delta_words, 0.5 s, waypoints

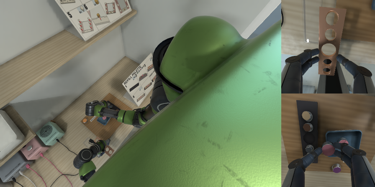R -288 896 304, -1 100 -2, -43 -2 -90, 27, tips 0 -23 145, 12 21 146, -12 21 147. L -258 884 23, 0 100 -1, 57 1 82, 42, tips 0 30 145, 12 -30 146, -12 -30 146. Base. Camera 969, 0 88 47, 100 0 0

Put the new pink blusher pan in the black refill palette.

R right 48 down 16 away 46 cw 9 close 14t500508498i500494499m500493498 L right 0 tipaway 0 close 14t500469489i500528490m500529489 B500500500
